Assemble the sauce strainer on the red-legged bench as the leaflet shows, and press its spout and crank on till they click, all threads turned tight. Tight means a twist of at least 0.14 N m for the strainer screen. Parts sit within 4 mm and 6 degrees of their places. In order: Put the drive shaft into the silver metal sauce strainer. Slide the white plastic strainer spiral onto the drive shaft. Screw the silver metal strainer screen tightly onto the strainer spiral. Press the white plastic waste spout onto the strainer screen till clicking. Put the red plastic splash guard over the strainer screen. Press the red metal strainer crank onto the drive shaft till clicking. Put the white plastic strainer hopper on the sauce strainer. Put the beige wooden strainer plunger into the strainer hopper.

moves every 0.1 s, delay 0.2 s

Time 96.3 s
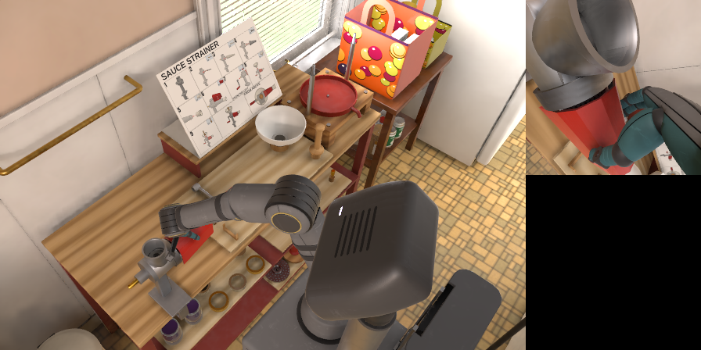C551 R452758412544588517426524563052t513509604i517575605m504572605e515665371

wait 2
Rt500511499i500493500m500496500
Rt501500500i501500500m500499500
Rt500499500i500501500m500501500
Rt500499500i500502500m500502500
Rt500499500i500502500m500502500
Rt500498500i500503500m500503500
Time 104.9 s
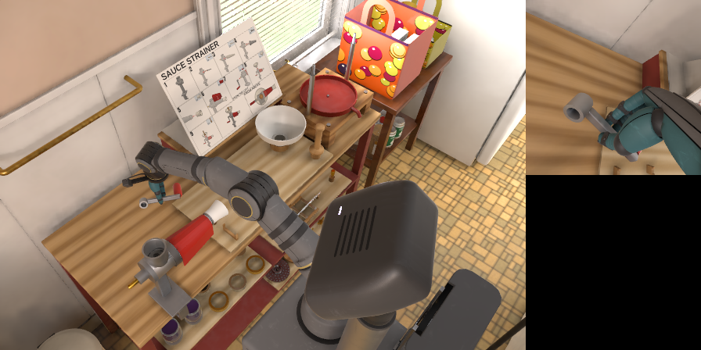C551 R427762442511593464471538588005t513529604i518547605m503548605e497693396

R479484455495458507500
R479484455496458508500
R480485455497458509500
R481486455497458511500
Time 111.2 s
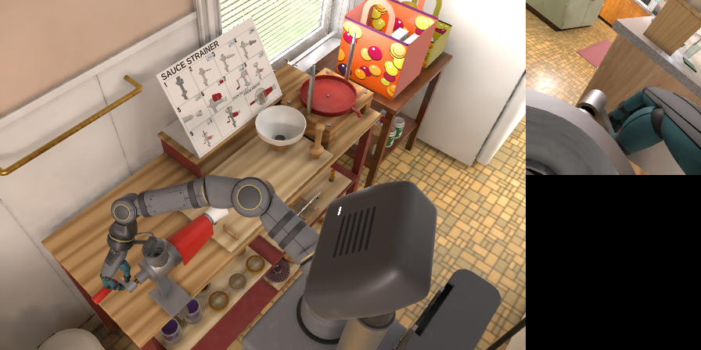C551 R413768380517598487433502426005t512529604i518546605m504548605e497704403

R503501498500500497500
hold
hold
hold
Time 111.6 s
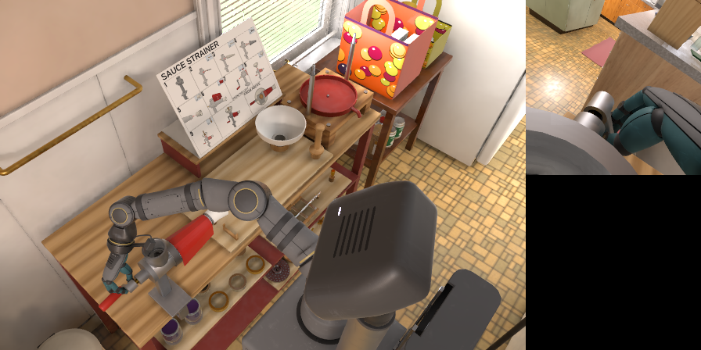C551 R414770378523596486432506427005t513529604i518546605m504548605e495705402

hold
Rt502508498i500495499m500497499
Rt500499500i500499500m500499500
Ri500501500m500501500
R501499501t500499500i500502500m500502500
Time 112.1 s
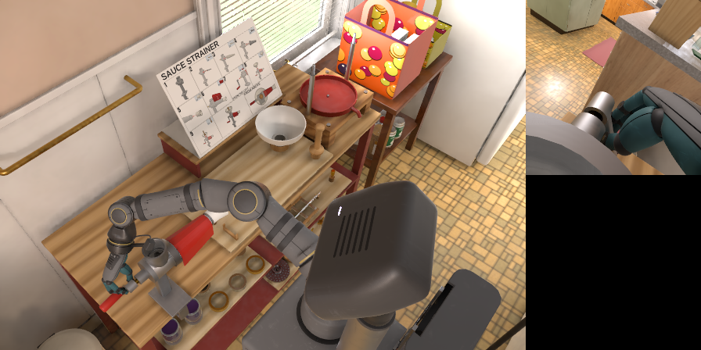C551 R415770378524596486433506426006t513528604i518546606m504548605e495705402

Rt500499500i500503500m500503500
Rt500498500i500503500m500503500
Rt500494500i500507500m500506500
Rt500496500
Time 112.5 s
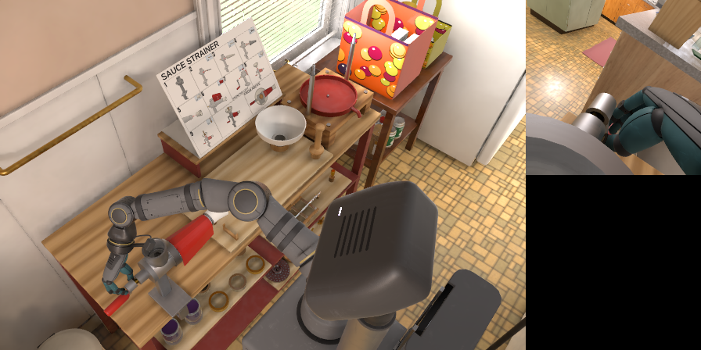C551 R415770378524596486432506426011t513526605i518549606m504550606e495705402

Rt500498500i500505500
Rm499502500
hold
hold
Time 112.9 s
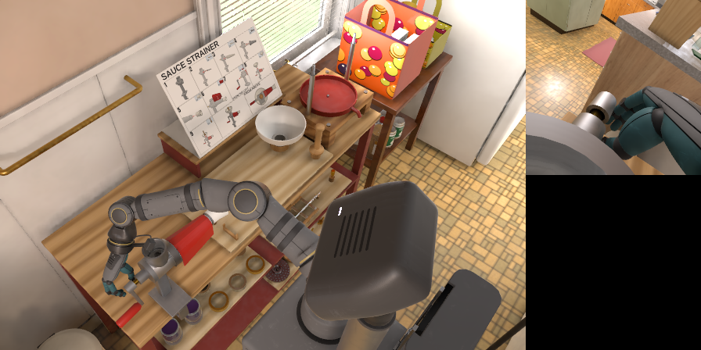C551 R415770378524596486432506426020t512522605i518555606m504555606e495705402

hold
hold
R498498497504499500500t500503500i500497500m500498500
R495496493508498499500t500506500i500494500m500494500
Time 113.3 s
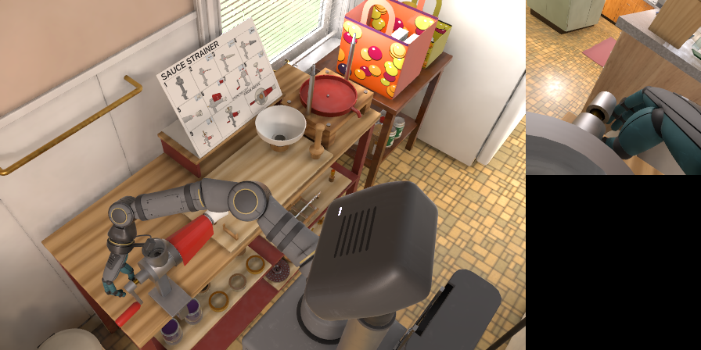C551 R415770378524596486432506426021t512523605i518556606m503556606e495705402

R491493488515497499500i500494500
R488490483520495499500t500505500i500494500m500494500
R488488481524494499500t500505500i500495500m500495500
R489487480526493499500t501505499i499496499m500498499
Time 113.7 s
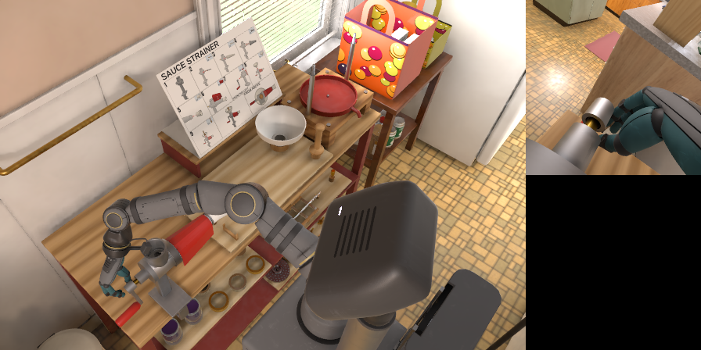C551 R413769376525597495434513426011t513527605i518550606m503551606e493704399

R493487481527494499500t502516494i499488495m500494497
R498488482527494499500t500501500i500499500m500499500
R503488483527494498500i500502501
R506488484526493498500
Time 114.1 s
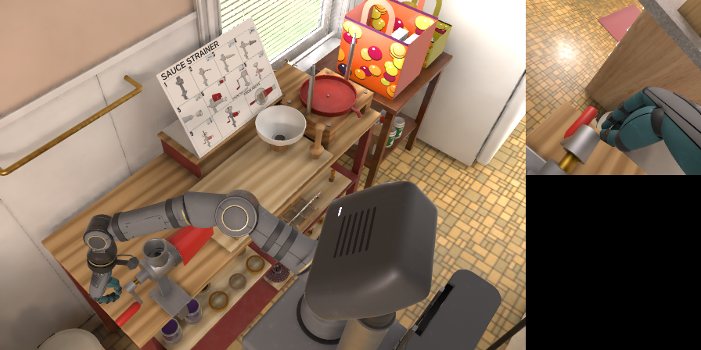C551 R410766371526594521439533428000t513536603i517543604m503546604e489699389

R507489486523494499500
R507491489519495499500
R505494493513497500500
hold
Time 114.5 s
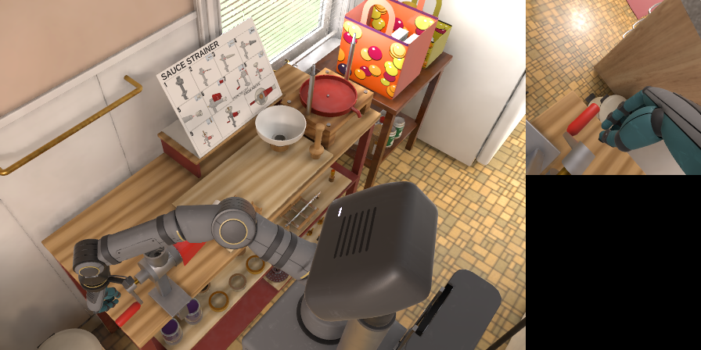C551 R411762367525585546444552435002t513532604i517546605m503547605e487693379

hold
R501499500
hold
hold
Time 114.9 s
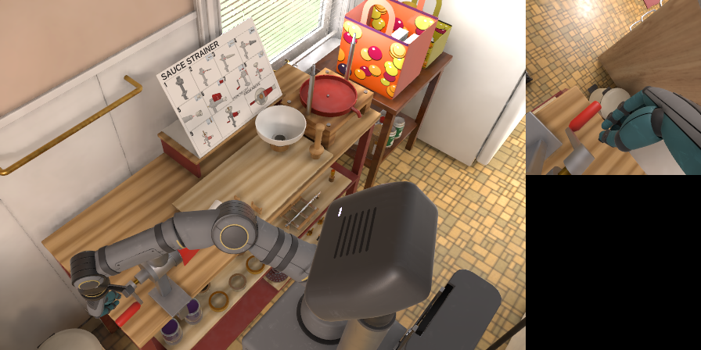C551 R412761366524581554446557439002t513532604i517546605m503547605e488690375

R502499503
R504499505
R506499507
R507499508
R507499508
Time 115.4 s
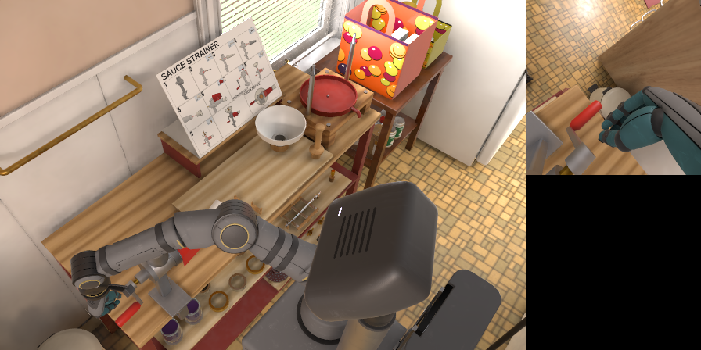C551 R413761367524581554446557439002t513532604i517546605m503547605e488690375

R508499508500500499500
R507499508
R507498507
R506498507
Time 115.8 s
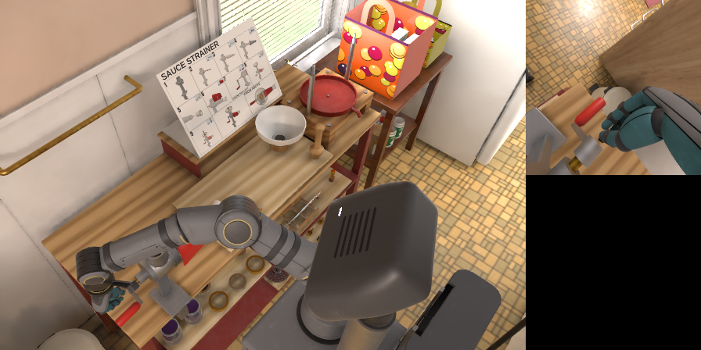C551 R415761369524581554446557439002t513532604i517546605m503547605e489688377

R505498507
R504499505
hold
hold
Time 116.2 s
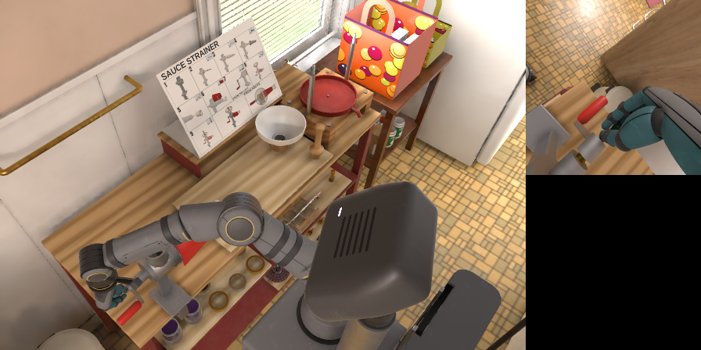C551 R416761371525581554446558439001t513533604i517546605m503547605e491687378

Rt500498501
hold
Rt500497501
hold
hold
R501499502
hold
Rt500497500
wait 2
R501499501
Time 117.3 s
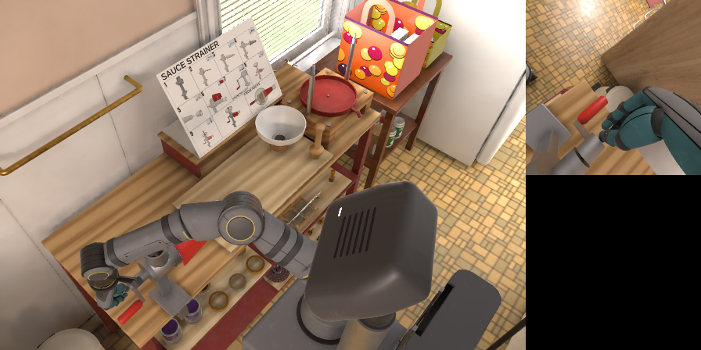C551 R416761371525580554446558439001t513532604i517546605m503547605e491687378

hold
hold
R503499503t499498501
R505499505
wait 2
R503500504
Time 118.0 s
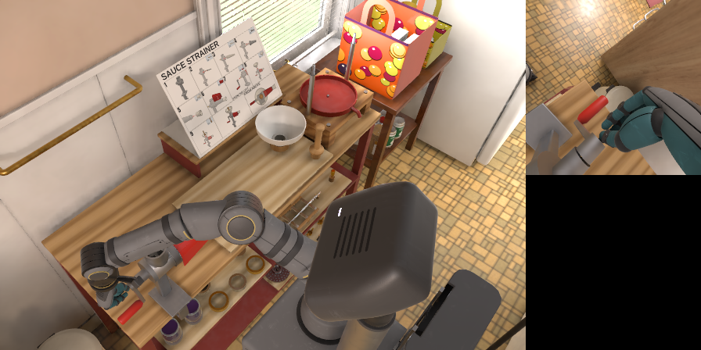C551 R417760371525581554446558439001t512533604i517546605m503547605e491687378

hold
Rt501494501
hold
Rt501493502
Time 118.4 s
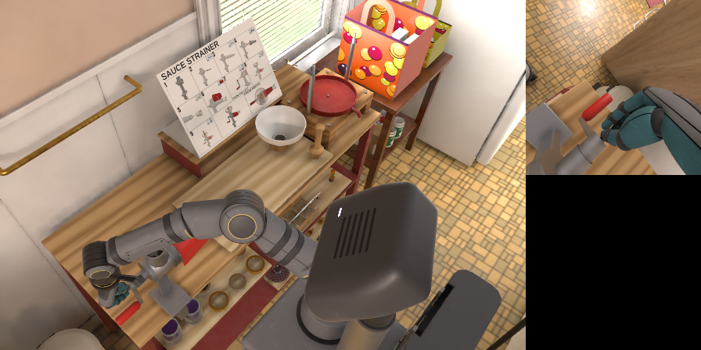C551 R417760372524581554446558439000t512535604i517546605m503547605e492686379

R500500501t501492502
R497499498
R494498494t501492502
R492497491t501492502
R491497490
R492498490t500501500
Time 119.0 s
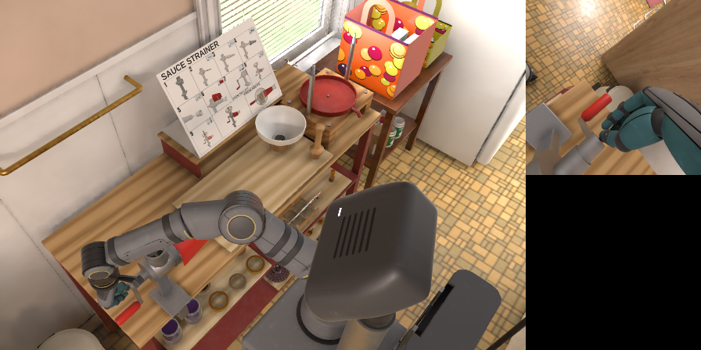C551 R417760371525580554446558439002t513531604i517546605m503547605e491687378

Rt500505499
hold
hold
R500499500
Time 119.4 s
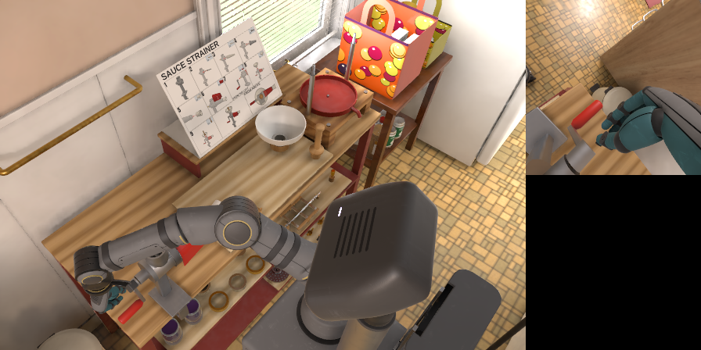C551 R414760368525580554446558439006t513528605i517546605m503547605e489689376

Rt499501500
hold
R501499501
R502500503
R504501505
R505502506
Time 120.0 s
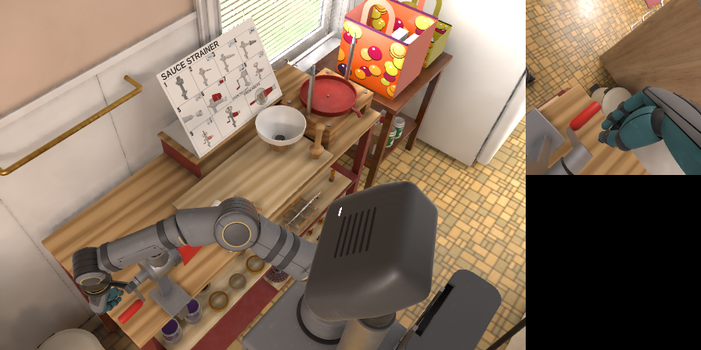C551 R414759368525580554446558439002t513532605i517546605m503547605e489689376

R506503507
R506502507
R506502507
R506500507
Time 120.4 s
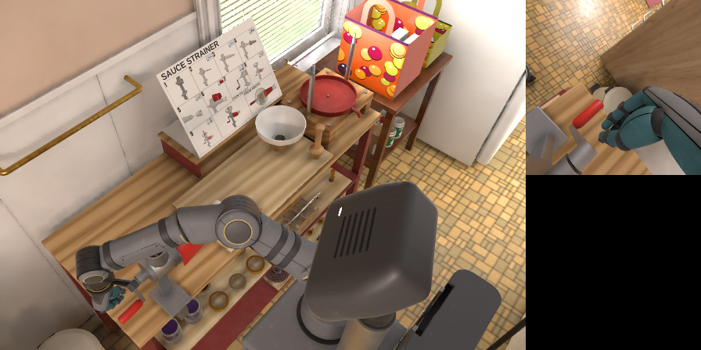C551 R415760369525581554446558439002t513532605i517546605m503547605e490688377

R505499506
R504499505
hold
hold
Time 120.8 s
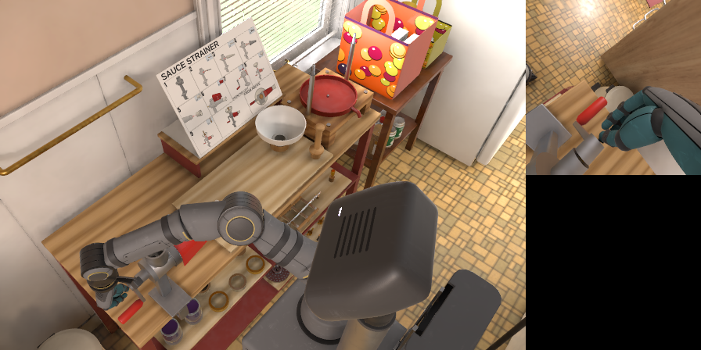C551 R416761371525580554446558439002t513532605i517546605m503547605e491687378

hold
R503499504
R505499506
Rt500498500
R505500505
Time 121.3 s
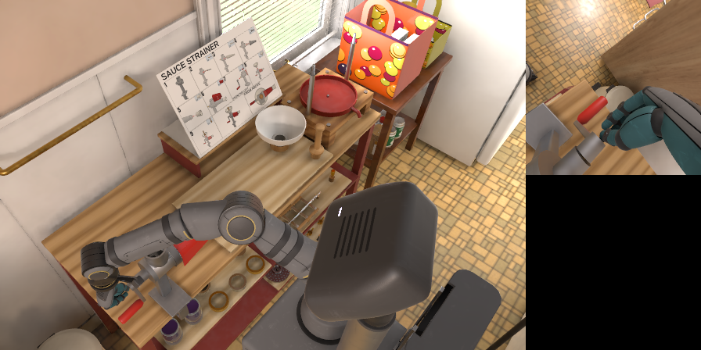C551 R417760371525580554446558439000t512534604i517546605m503547605e491687378

Rt501494501
hold
Rt501492502
hold
Rt502491503
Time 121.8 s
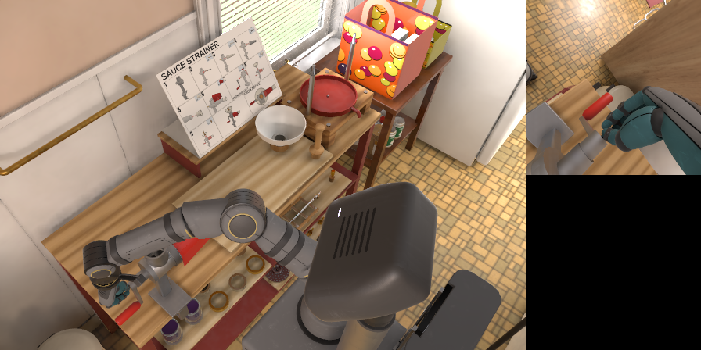C551 R418760372524581554446557439000t512536603i517546606m503547605e492686379

R500500500t502490503
R497499498t502489503
R494498494t502489503
R491497490t502489503
R490497489
R491497489t500495501
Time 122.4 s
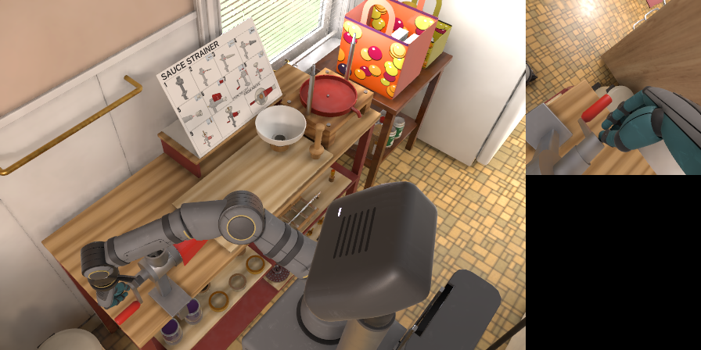C551 R417760371525580554446558439003t514531605i517546606m503547605e491686378

R494498493t499504499
Rt499507498
Rt499507498
hold
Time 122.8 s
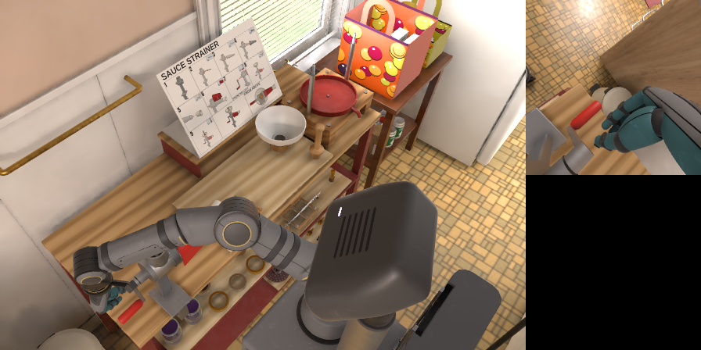C551 R414759368525580554446558439008t514526606i517546606m503547605e489689376

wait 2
R502501502
R504502504499500501500
R505503506
R506503508
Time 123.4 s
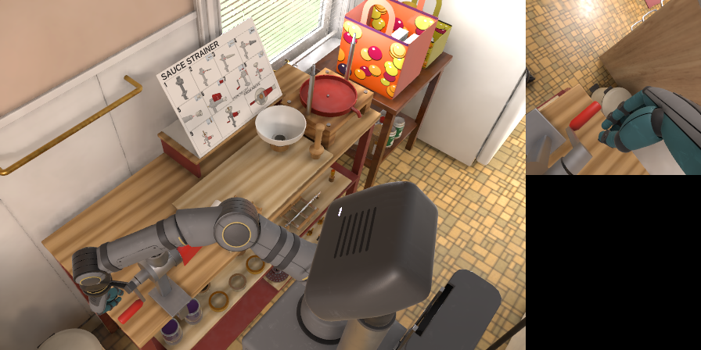C551 R414759368525580554446558439002t513532604i517546606m503547605e489689376

R507502508e505497509
R507501508
R506500507
R506499507
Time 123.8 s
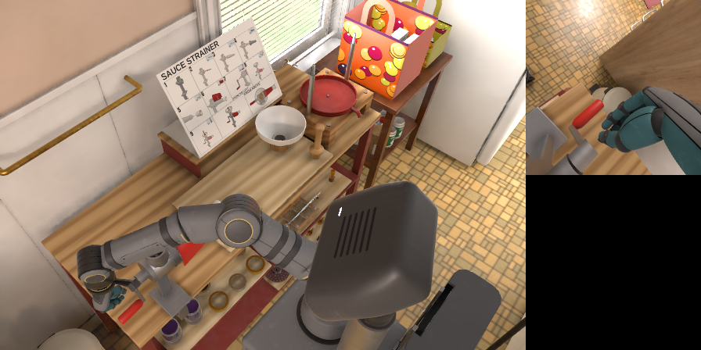C551 R415761369524581553446557438002t513532604i517546606m503547605e490688377

hold
hold
hold
hold
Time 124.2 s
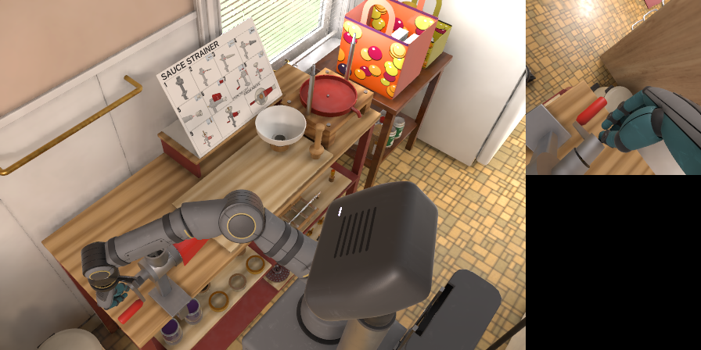C551 R417761371524581553445557438002t513532604i517546606m503547605e492687379

R503500504
R505500506t500498501
R505500507
hold
Rt500494502
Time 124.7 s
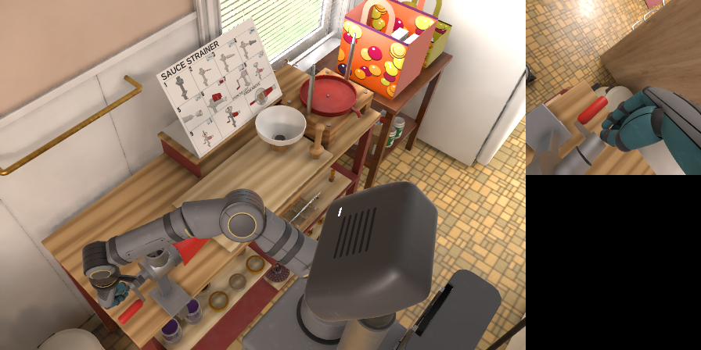C551 R417760372524581553446557438000t513535604i517546606m503547605e492686379

Rt500492503
R503501504t500491503
Rt500490503
Rt501489503
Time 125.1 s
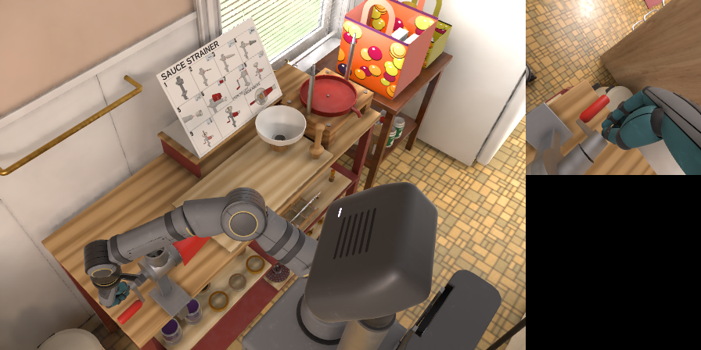C551 R418760372524581553446557438000t512537603i517547606m503547605e493686380

Rt501488503
R501501503
R499500501t501487502
R496499497t501486502
R492498493t501486502
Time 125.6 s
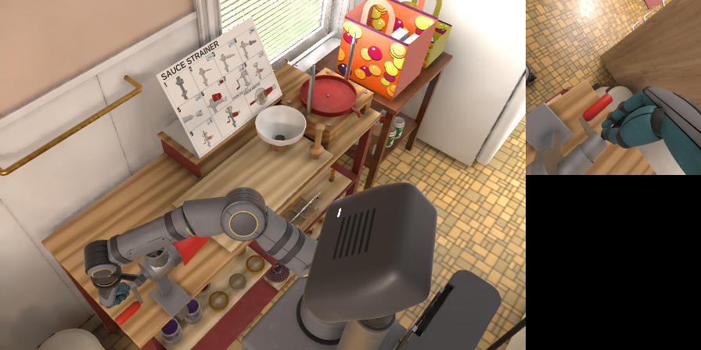C551 R418760372524581553446557438000t512536604i517547606m503547605e493686380

R490497490t501487502
R490497489
R491498490t500495501
Rt499505500
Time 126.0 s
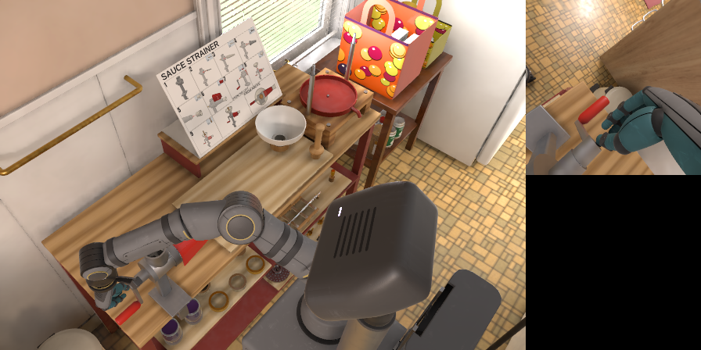C551 R415760370524581553446557438009t513525606i517546606m503547605e491687379

Rt499509499
Rt499509499
Rt500506499
Rt500503499
